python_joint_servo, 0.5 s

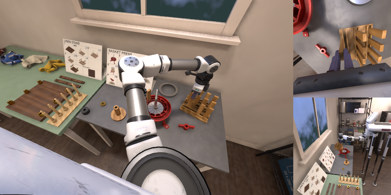R joints -38 99 95 99 82 83 43, 749 -104 179, 0 0 -100, 97 -23 0, 11. Torso joints 686. Base. Camera 243 25 692, 60 21 -77, 33 -94 0
arm.servo_j([-0.663, 1.729, 1.664, 1.736, 1.429, 1.452, 0.748])
arm.gripper.move(0.011)
torso.move(0.686)
base.move(0.000, 0.000, 0.000)

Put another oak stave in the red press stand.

arm.servo_j([-0.947, 1.820, 1.583, 1.851, 1.331, 1.495, 0.524])
arm.gripper.move(0.000)
